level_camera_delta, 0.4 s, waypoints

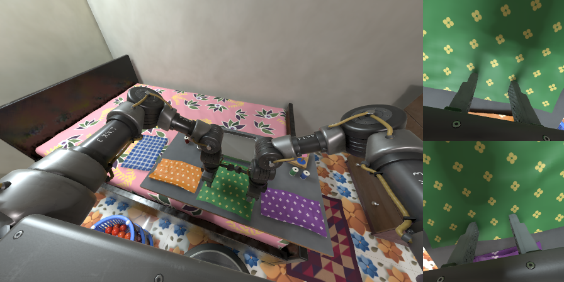R 178 639 266, 0 100 -1, 36 1 93, 47. L -1 640 335, 0 100 0, -36 0 -93, 47. Base. Head 12 47. Camera 1395, 0 73 68, 100 0 0

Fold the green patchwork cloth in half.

R501505501501500500490 L501505502500500500489 B500500500
